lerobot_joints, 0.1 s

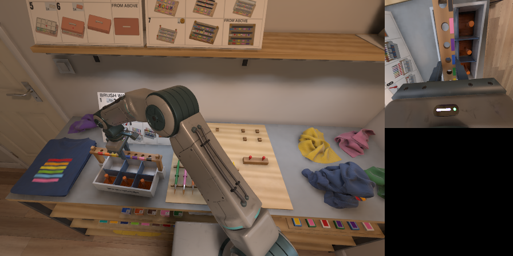R joints -41 49 18 78 -17 56 158, 438 480 170, 0 -1 -100, -100 9 0, 31. Torso joints 609. Base. Camera 4 154 802, 69 3 -72, 5 -100 0
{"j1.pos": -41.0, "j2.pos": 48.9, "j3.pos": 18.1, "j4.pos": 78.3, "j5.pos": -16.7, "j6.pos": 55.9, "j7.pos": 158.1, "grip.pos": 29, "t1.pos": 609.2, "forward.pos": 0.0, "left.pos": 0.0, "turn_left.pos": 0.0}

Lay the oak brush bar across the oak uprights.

{"j1.pos": -41.0, "j2.pos": 48.9, "j3.pos": 18.0, "j4.pos": 78.2, "j5.pos": -16.8, "j6.pos": 55.9, "j7.pos": 158.2, "grip.pos": 42, "t1.pos": 609.1, "forward.pos": 0.1, "left.pos": 0.0, "turn_left.pos": 0.0}
